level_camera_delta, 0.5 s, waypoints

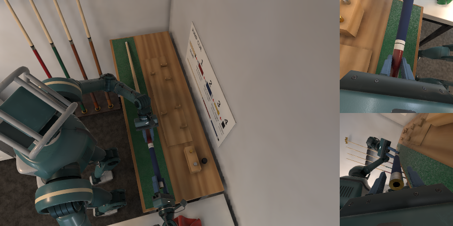R 8 1101 233, -25 10 96, 56 82 6, 58. L -44 1122 442, 15 81 -56, -97 1 -25, 24. Base. Camera 1217, 5 88 47, 100 -5 0

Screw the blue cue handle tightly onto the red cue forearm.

R501499500532486374500 L500499500500499500477 B500500500
